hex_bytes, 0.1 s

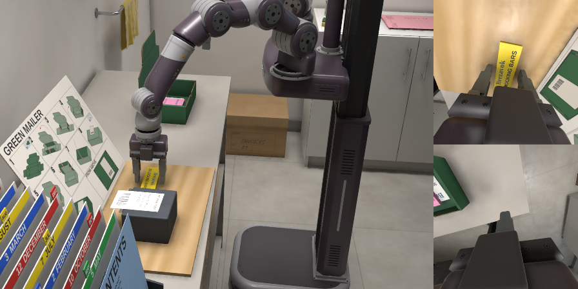R -22 733 2110, -1 100 0, 20 0 98, 0. L -162 853 1372, 0 100 0, -100 0 6, 58. Base. Camera 881, 1 48 88, 100 -2 0

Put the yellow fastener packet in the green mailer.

800800800800800800FFF8087FF80B8008008006D0800800800
